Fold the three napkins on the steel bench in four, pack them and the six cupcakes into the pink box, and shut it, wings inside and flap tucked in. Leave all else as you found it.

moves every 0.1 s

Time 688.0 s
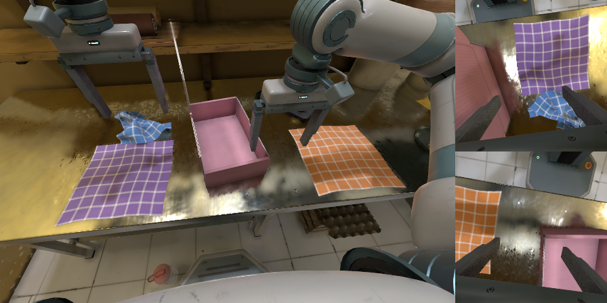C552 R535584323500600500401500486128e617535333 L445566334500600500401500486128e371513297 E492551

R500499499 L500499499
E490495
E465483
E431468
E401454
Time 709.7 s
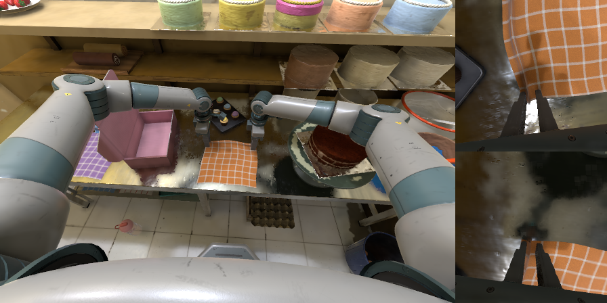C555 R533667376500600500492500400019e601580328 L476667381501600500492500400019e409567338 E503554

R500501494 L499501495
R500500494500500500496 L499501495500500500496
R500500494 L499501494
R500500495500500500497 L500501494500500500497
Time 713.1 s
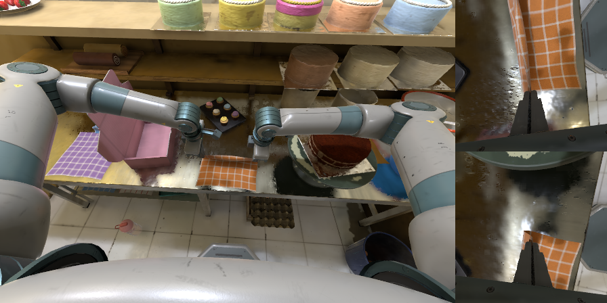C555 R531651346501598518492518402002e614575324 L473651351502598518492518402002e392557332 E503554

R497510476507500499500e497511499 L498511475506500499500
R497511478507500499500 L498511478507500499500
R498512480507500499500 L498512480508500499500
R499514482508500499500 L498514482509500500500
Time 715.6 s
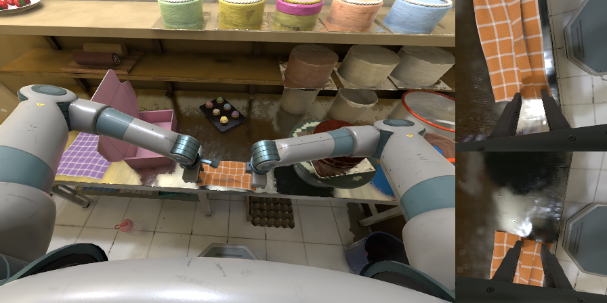C555 R529664329501599517492517402041e612586321 L472664334501599517492517402041e392569331 E503554

R500500491488500501511 L500499492488500501511
R500501491489500501500 L499501491489500501500
R500501491490500501500 L500500491490500501500
R499500494493500501500 L500500493
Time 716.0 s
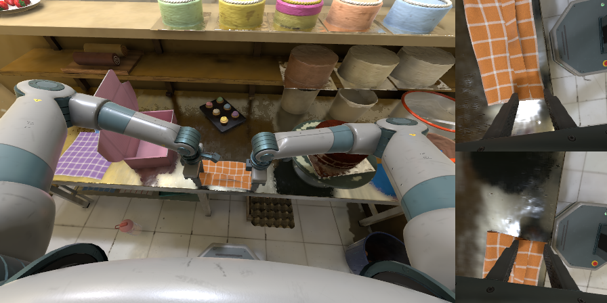C555 R529665326501600503492503400052e613585321 L472665331500600503492503400052e393566331 E503554

hold
hold
hold
R500500497 L499501497
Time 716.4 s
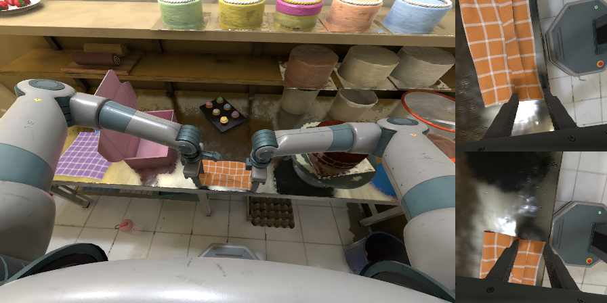C555 R529665326500600500492500400052e613585321 L472665330500600500492500400052e393566331 E503554

R500502496 L499502496
R500503494 L499503494
R500503492e499500501 L500503493
R499502490 L500502491
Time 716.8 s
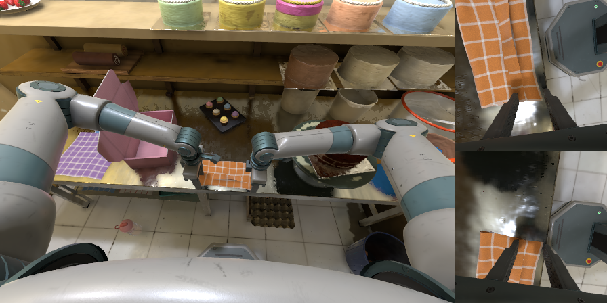C555 R529666324500600500492500400052e613585321 L472666329500600500492500400052e393567331 E503554

R499500488 L499500489
R499499486 L499499486
R499499484 L498499484
R499499483 L499499482
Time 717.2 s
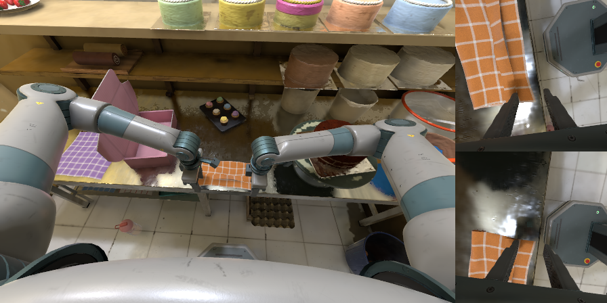C555 R529666320500600500492500400052e612586321 L471666324500600500492500400052e392568331 E503554

R499500482 L498499482e499502499
R499500483 L499499483e500501500
R499499485 L499499485
R499494487 L499495487
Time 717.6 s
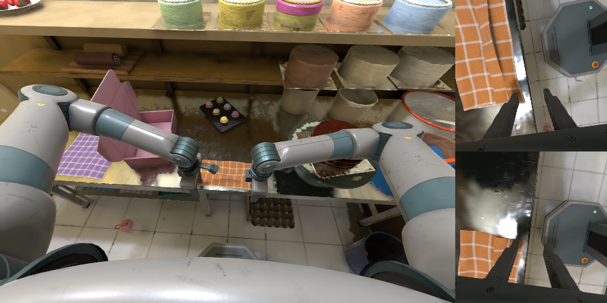C555 R528666315500600500492500400052e612588320 L471666319500600500492500400052e392569330 E503554

R499489489 L499490488
R499482490 L499482490
R499477491 L499477491
R499476493 L500476493
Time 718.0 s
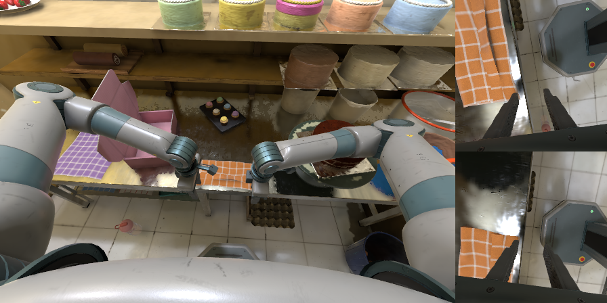C555 R528660312500600500492500400052e612586321 L470660316500600501492501400052e392567330 E503554

R500480494 L500480494
R500487496 L500487496
hold
hold
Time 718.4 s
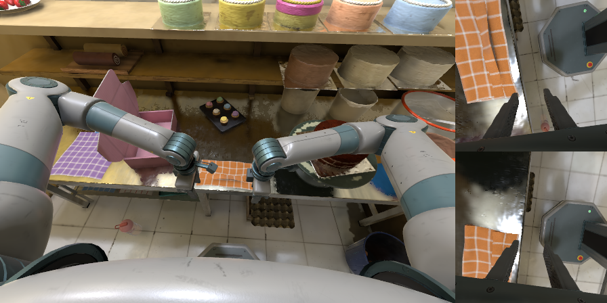C555 R528656310500600500492500400052e611583322 L470656315500600500492500400052e391564331 E503554

L500499499
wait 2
R499500505500500500492 L503500505500500500492
R499502513500500500484 L506502512500500500484e505495504
R498503522 L510503521
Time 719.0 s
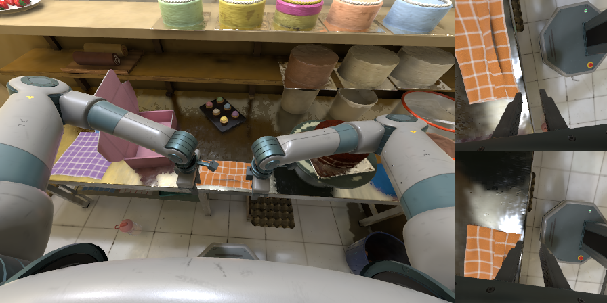C555 R528656313500600500492500400036e611583323 L472656317500600500492500400036e392564331 E503554

R498504528500500500492 L512504527500500500492
R498504532 L513504531
R498505534501500500492 L514505533500500500492
R498506533 L513505532
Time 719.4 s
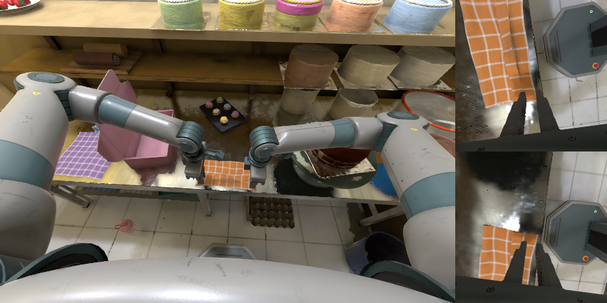C555 R527658324500600500492500400020e611582323 L476658328500600500492500400020e395563333 E503554

R497506531501500500492 L513506529501500500492
R498506525 L510506524
R499506519 L507507519
R500507512 L504507512
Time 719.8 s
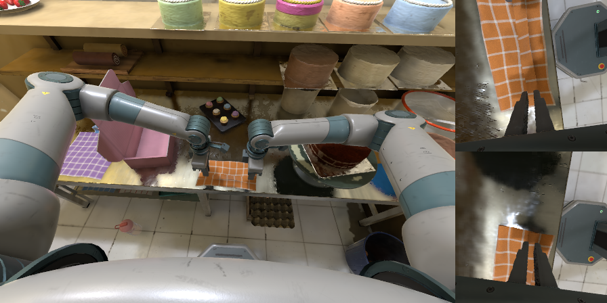C555 R526660332500600500492500400012e609581324 L479661336500600500492500400012e399564335 E503554

R500508507 L502508507
R500509504 L501509504
R500510503 L500510503e503503501
R500510502 L500510502e502505500
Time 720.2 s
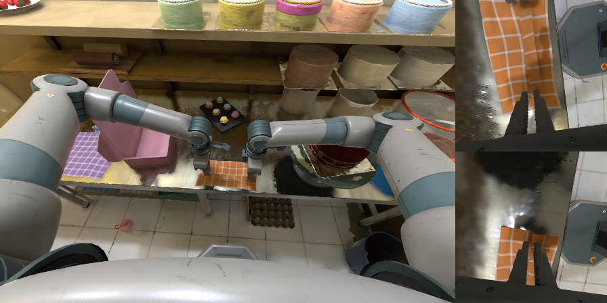C555 R526664334500600500492500400012e609583324 L479664338500600500492500400012e400566335 E503554

R501509501 L500508501e502504500
R500507500 L500507500e501504500
R500505499 L500505499e501503500
R500503499 L500504499
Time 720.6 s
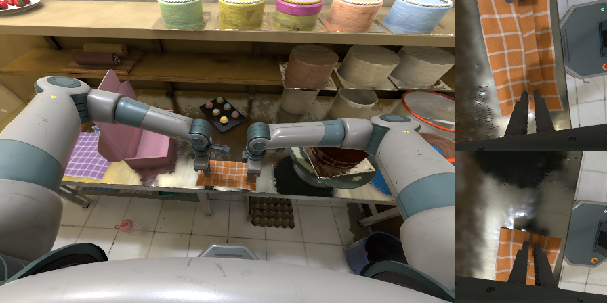C555 R526667335500600500492500400012e609585323 L479667338500600500492500400012e401567335 E503554

R500502499
L500501499
hold
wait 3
R500501499500500500508 L500501499500500500507
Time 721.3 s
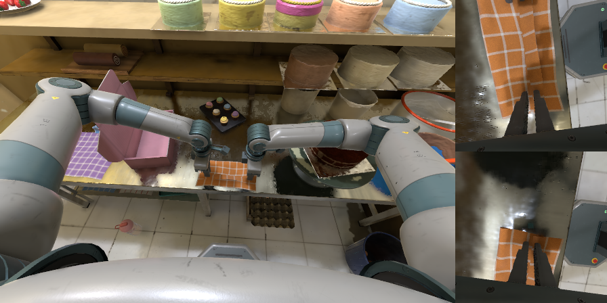C555 R526667335500600500492500400012e609585323 L479667339500600500492500400012e401567335 E503554

R500501497 L500501497
R500501496500500500512 L500501495500500500508
R500501494 L500501494
R500501493500500500507 L499501493500500500508
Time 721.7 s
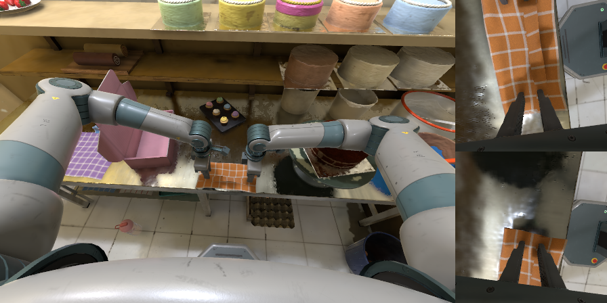C555 R526667334500600500492500400027e609585323 L479667338500600500492500400027e401568335 E503554

R500501493 L499501493
R500501493500500500508 L499501493500500500508
R499501493 L499501494
R499501493500500500508 L499501494500500500507
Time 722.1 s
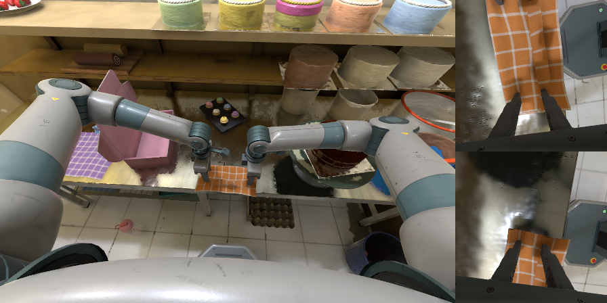C555 R526667332500600500492500400042e609586323 L479667336500600500492500400042e401568335 E503554

R499501493 L499501493
R500501493500500500508 L499501493500500500508
R500501493 L499501493
R500501493500500500509 L499501493500500500508
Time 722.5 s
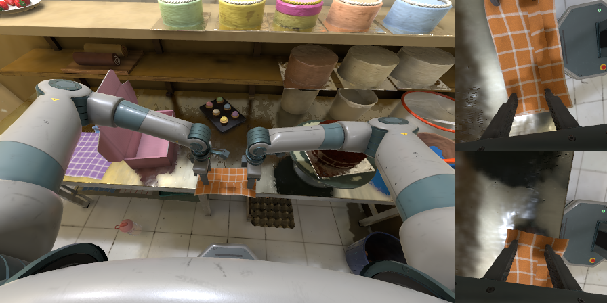C555 R526667331500600500492500400056e609586323 L479667334500600500492500400057e400568335 E503554

R500501492 L499501493
R500501493500500500508 L499501493500500500508
R500501493 L499501493
R500501493500500500497 L499501494
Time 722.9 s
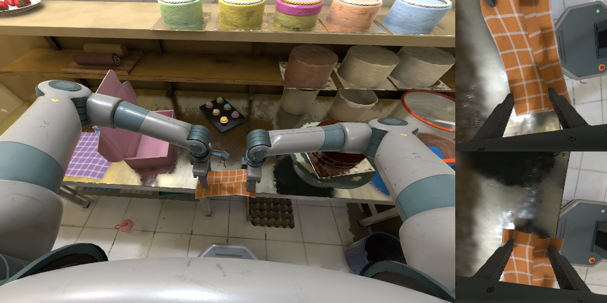C555 R525667329500600500492500400073e609587322 L479667332500600499492499400072e400569334 E503554

L499501495
hold
hold
L499501499501500500500
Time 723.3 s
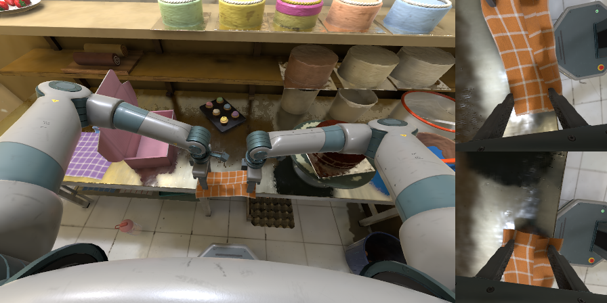C555 R525667328500600500492500400070e609587322 L479667331500600499492499400072e400569334 E503554

hold
hold
R501501499500500500503
hold
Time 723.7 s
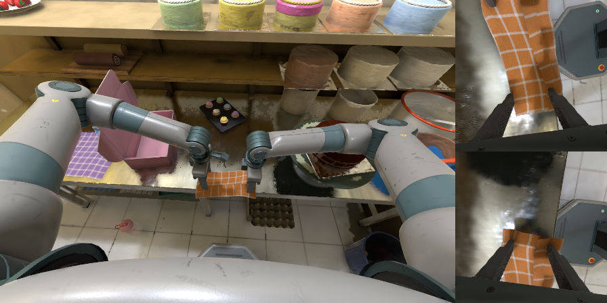C555 R525667328500600500492500400072e609587322 L479667331500600500492500400072e400569334 E503554

hold
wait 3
R501501501 L500501502
R501501503 L500501505
R501501505 L500501509
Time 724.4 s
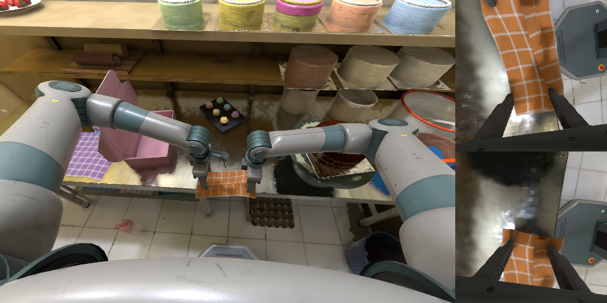C555 R525667328500600500492500400073e609587322 L479667332500600500492500400072e400569335 E503554

R501501507 L501501512
R501501509 L501501514
R501501511 L501501515
R502501512e499495503 L501501517
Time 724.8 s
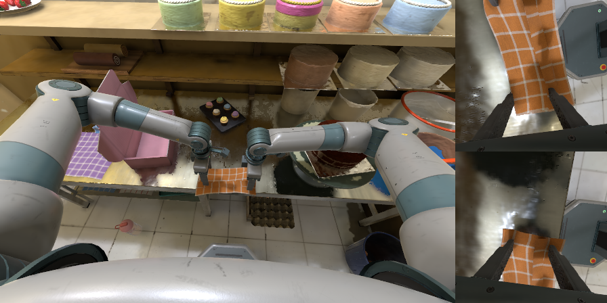C555 R526667331500600500492500400073e609586323 L479667337500600499492499400072e400569335 E503554

R502501512500500500497 L501501518
R502501512 L501501519
R502501513 L501501520e505495503
R501501514 L502501520e506496503
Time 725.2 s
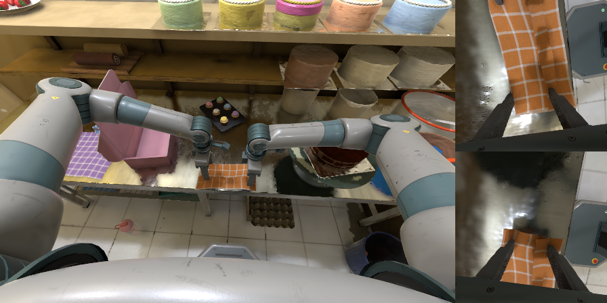C555 R526667336500600500492500400070e609584324 L480667343500600499492499400072e401567335 E503554

R501501514 L502501520
R501501514 L502501519
R501501513500500500503 L502501520
R502501513 L501501519
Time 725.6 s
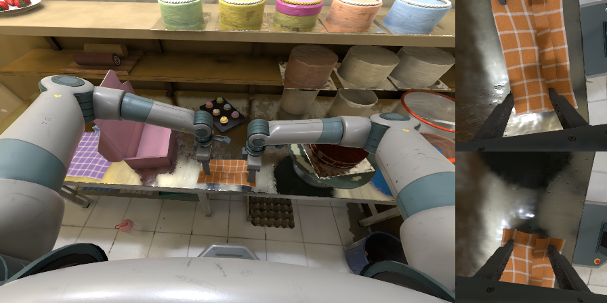C555 R526667340500600500492500400073e608584324 L480667349500600499492499400072e403567336 E503554

R501501512 L501501518
R501501511 L501501517
R501501510 L501501516
R501501509 L501501514501500500497
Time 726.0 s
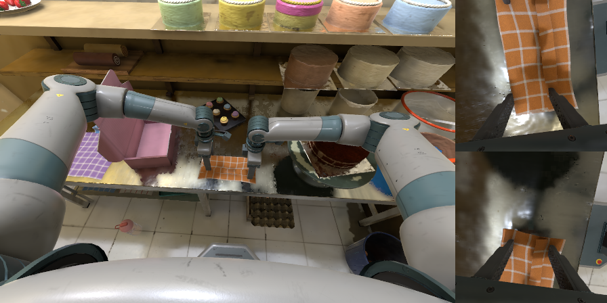C555 R527667344500600500492500400073e608583325 L481667355500600499492499400072e404566337 E503554

R501501508 L501501512501500500490
R501501506 L501501510
R500501505 L501501508501500500509
hold
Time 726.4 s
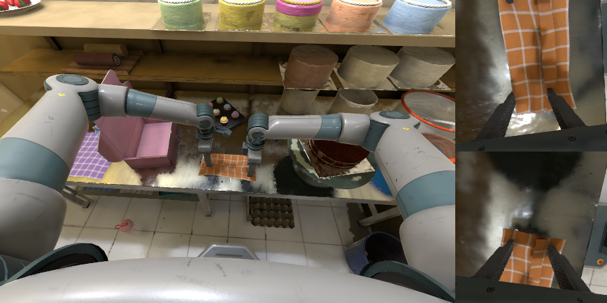C555 R527667347500600500492500400073e607583325 L481667358500600499492499400072e406566337 E503554

R500501501
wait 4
L499497499
L499494499
L499491498
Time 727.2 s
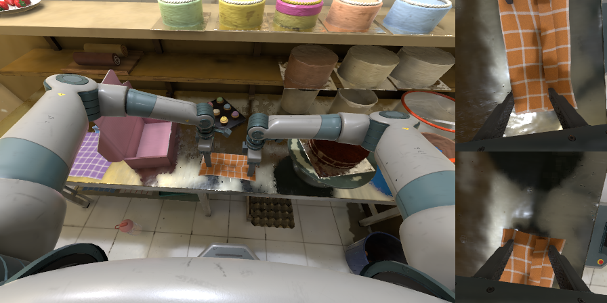C555 R527667347500600500492500400073e607583325 L481667358500600500492500400072e405566337 E503554

L500490496
L501492492
L501495487
L502498481
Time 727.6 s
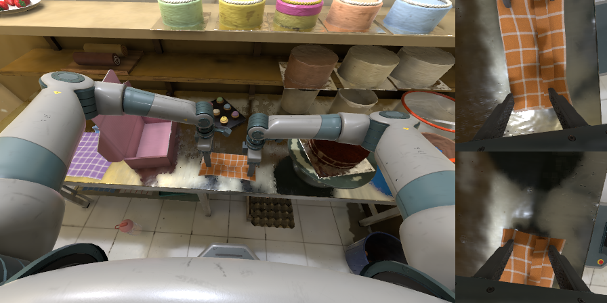C555 R527667347500600500492500400073e607583325 L481664356500600500492500400072e405565337 E503554

L502499477
L503500476e500501500
L502500478
L501502484
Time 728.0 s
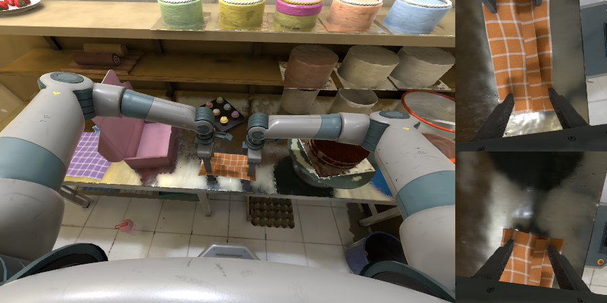C555 R527667347500600500492500400073e607583325 L482664349500600500492500400072e404565337 E503554

L501504489
L500506493
L500506495
L500504497
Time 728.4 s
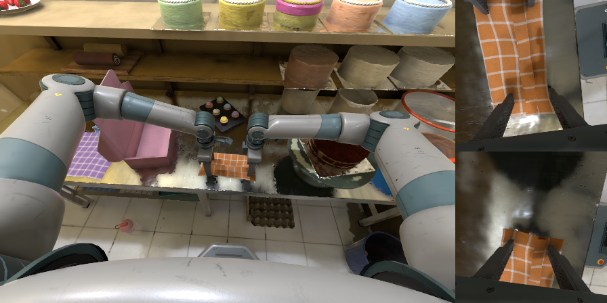C555 R527667347500600500492500400073e607583325 L482666346500600500492500400072e404566337 E503554

L500502498
hold
hold
hold
L500500497
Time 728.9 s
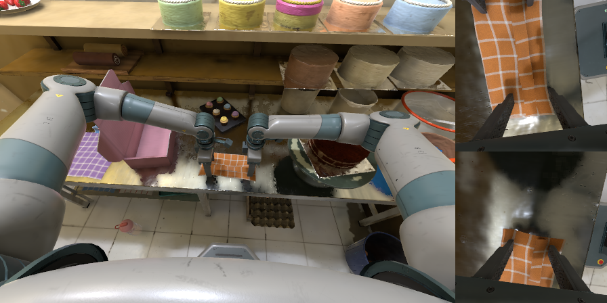C555 R527667347500600500492500400073e607583325 L482667346500600500492500400072e404567336 E503554

L500500494
L499500491
L499500489
L499500489
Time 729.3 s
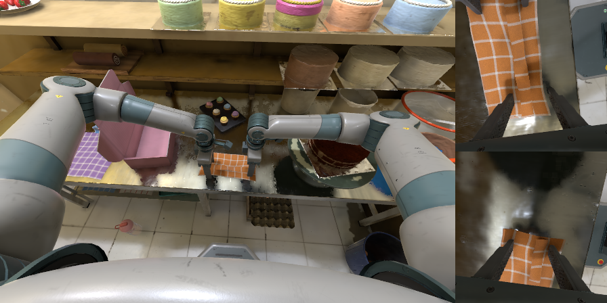C555 R527667347500600500492500400073e607583325 L482667343500600500492500400072e404567336 E503554

L499500488
L499499488
L498499488
L499499488
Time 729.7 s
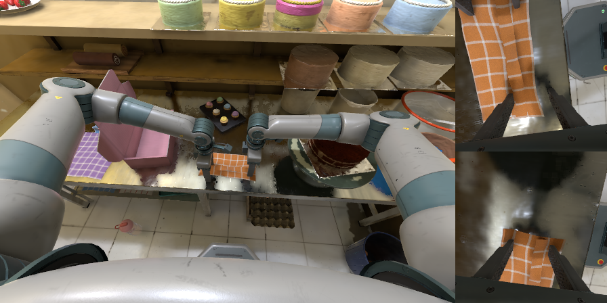C555 R527667347500600500492500400073e607583325 L481667339500600500492500400072e403568336 E503554

L499500488
L499500488
L499499488
L499499489
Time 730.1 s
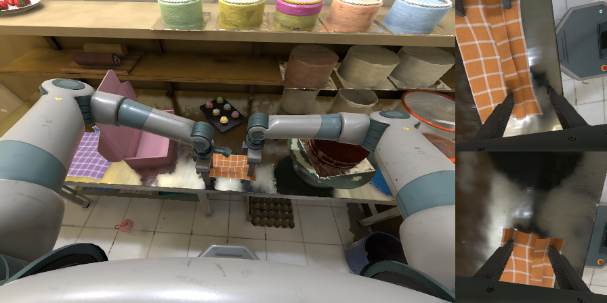C555 R527667347500600500492500400073e607583325 L481667336500600500492500400072e402568335 E503554

L499499489e500500500
Le501498501
L500499495
hold
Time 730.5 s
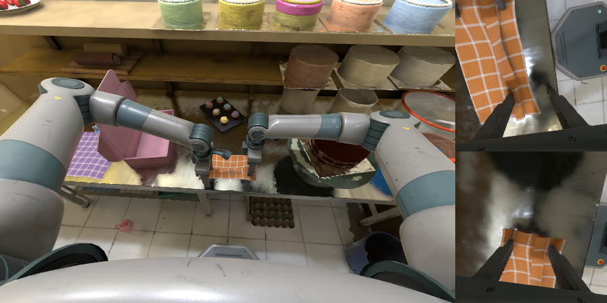C555 R527667347500600500492500400073e607582325 L481667334500600500492500400072e402568335 E503554

hold
hold
R500497499500500500490
R499493500500500500490
R498489501500500500490
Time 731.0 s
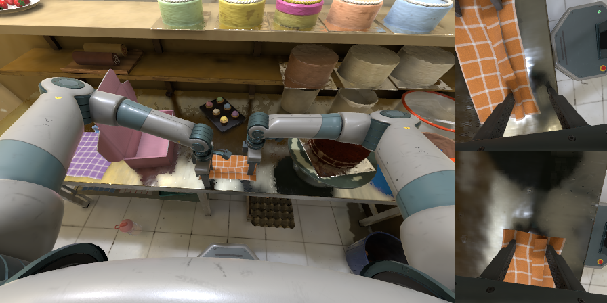C555 R527666347500600500492500400063e607582325 L481667333500600500492500400072e402568335 E503554

R496487502500500500490
R492489503499500501482
R488492504497500503481
R481495507494500506500
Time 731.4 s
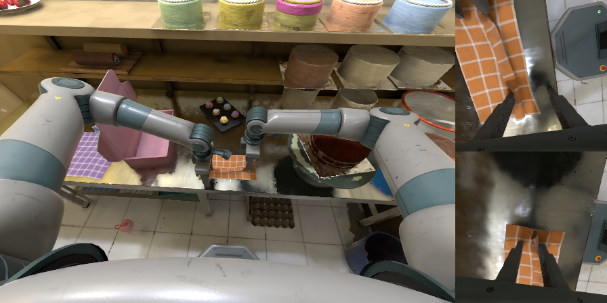C555 R524663348498600498492498400034e606581326 L481667333500600500492500400072e402568335 E503554

R475496510492500508492
R468496513491500511500
R464496515490500512491
R462496516489501513500
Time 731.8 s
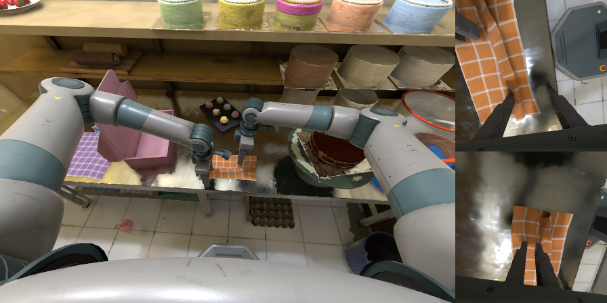C555 R514662353487598487493486401017e601583327 L481667333500600500492500400072e402568335 E503554

R461497515488501513493e473510506
R463497514489500513500
R465498512491500512491
R471498509493500509500
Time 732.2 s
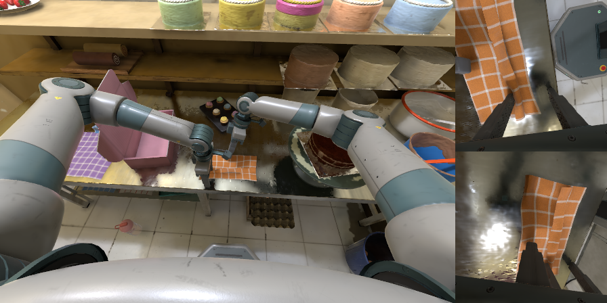C555 R501661357473593474496472404000e592586329 L481667333500600500492500400072e402568335 E503554

R477499506495500506500
R484500502
R488502499
R491505497
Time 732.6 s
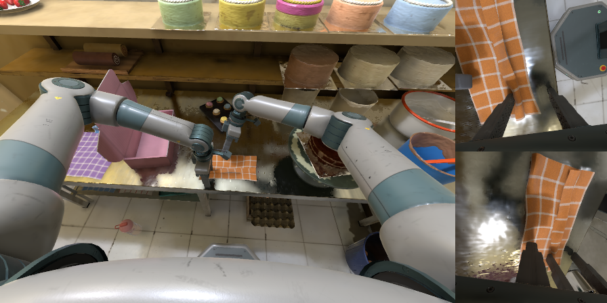C555 R495662358470591471497468405000e586588330 L481667333500600500492500400072e402568335 E503554

R493507495
R495508495
R497508495
R498507497
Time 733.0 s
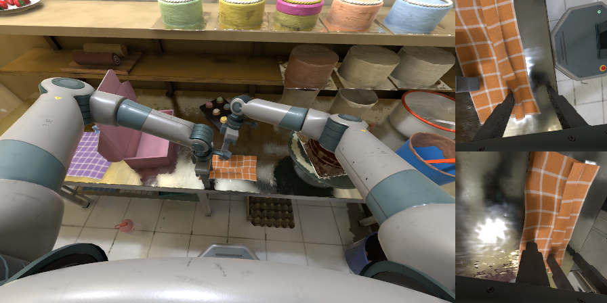C555 R493665357470591471497469405000e584590330 L481667333500600500492500400072e402568335 E503554

R500506498
R500504499
R501503499
hold
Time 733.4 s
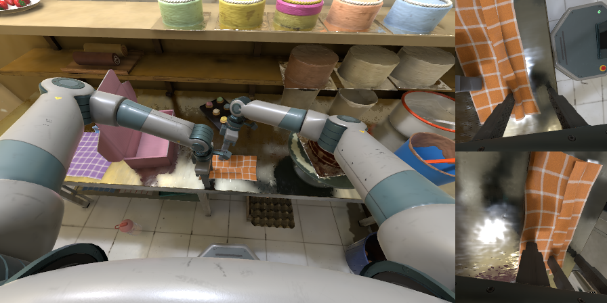C555 R493666357469591471497469405000e584591330 L481667333500600500492500400072e402568335 E503554

hold
L499500497
L499500494
L498499491
L498499490
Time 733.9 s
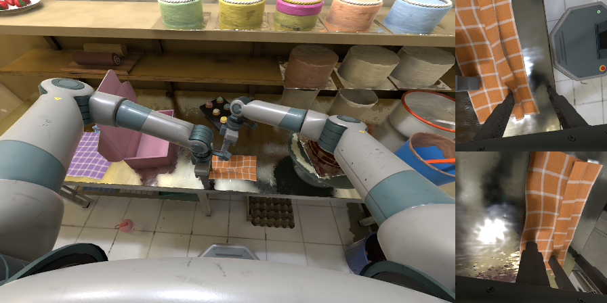C555 R493666357469591471497469405000e584591330 L481667332500600500492500400072e402568335 E503554

L497499490
L497500491
L497499491
L498499490
